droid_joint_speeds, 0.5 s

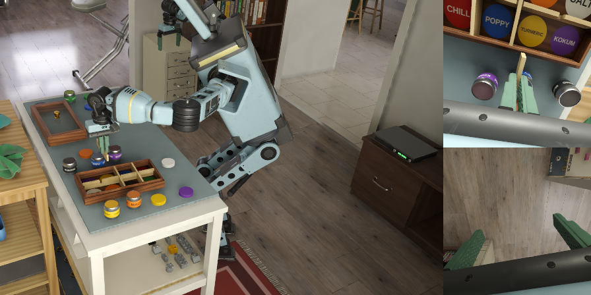R joints 158 92 -104 130 -76 109 -93, 332 -420 181, 0 -1 -100, 73 69 -1, 110. L joints 136 70 -104 90 94 -91 -43, 506 484 101, -2 2 -100, 88 47 -1, 5. Torso joints 348. Base. Camera 196 1954 1072, -7 -84 -53, -100 2 9

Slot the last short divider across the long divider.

[0.01, 0.00, -0.01, 0.00, 0.00, 0.00, 0.00, 0.00, -0.02, 0.15, 0.03, -0.48, -0.08, -0.05, -0.65, 1.00, 0.000, 0.000, 0.000, 0.000]
